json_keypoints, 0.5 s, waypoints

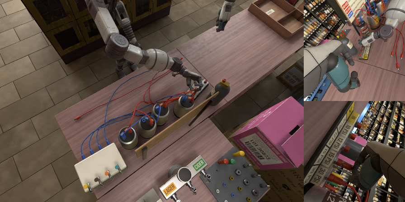R 982 61 112, 91 -39 -13, 39 92 -2, 0, tips 25 48 133, 28 64 135, 9 56 78. L 737 385 323, 0 0 -100, -75 66 0, 11, tips 24 -36 133, 26 -80 135, 9 -55 93. Base. Camera 1218 -566 1184, -31 27 -91, 58 81 4
{"right": {"points": [872.4, 108.1, 127.7, 977.9, 52.1, 112.3, 985.7, 70.5, 112.0], "thumb": [25.3, 47.7, 133.1], "index": [27.9, 64.1, 135.1], "middle": [8.7, 56.0, 78.5]}, "left": {"points": [736.5, 384.7, 443.2, 725.4, 394.9, 323.1, 748.3, 374.6, 323.2], "thumb": [24.2, -36.2, 133.4], "index": [26.0, -79.8, 135.0], "middle": [8.7, -54.6, 92.9]}, "base": [0.0, 0.0, 0.000]}

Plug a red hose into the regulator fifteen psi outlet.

{"right": {"points": [873.3, 108.2, 127.0, 978.7, 52.2, 111.7, 986.6, 70.6, 111.3], "thumb": [27.2, 66.6, 122.1], "index": [32.1, 46.2, 123.2], "middle": [8.7, 56.1, 78.4]}, "left": {"points": [737.7, 384.9, 442.6, 726.5, 394.9, 322.5, 749.4, 374.7, 322.6], "thumb": [24.4, -36.0, 132.9], "index": [25.9, -79.7, 135.0], "middle": [8.0, -54.6, 92.4]}}
